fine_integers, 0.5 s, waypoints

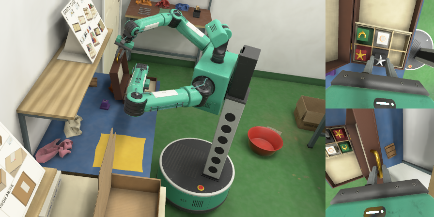R 653 97 1031, 33 11 -94, 89 29 35, 16. L 455 176 856, 7 -20 -98, -95 -31 -1, 33. Base. Camera -142 1690 2007, 22 -76 -61, -92 -36 13
65281,9686,103082,17000,23493,4249,1577,45483,17552,85557,24293,-17736,2688,3283,0,0,0

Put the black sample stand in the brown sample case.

65284,9681,103082,16999,23494,4248,1577,45471,17485,84495,24296,-17736,2683,2334,-12,-3,0
